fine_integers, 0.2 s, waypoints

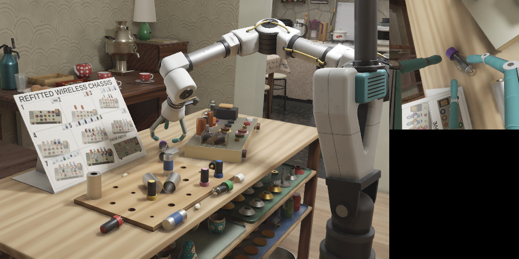R 705 -2 73, 57 -35 -74, -51 55 -66, 54, tips 0 -34 199, 29 17 199, -29 17 200. Base. Camera -417 1094 548, 64 -71 -28, -74 -67 3
70452,-206,7299,-10332,23849,-8199,5448,0,-3384,19947,2910,1683,19937,-2897,1674,19954,0,0,0

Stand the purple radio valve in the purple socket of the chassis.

71897,-955,3830,-10299,24527,-7304,5474,0,-3409,19962,2936,1707,19943,-2924,1698,19960,3,-59,-2
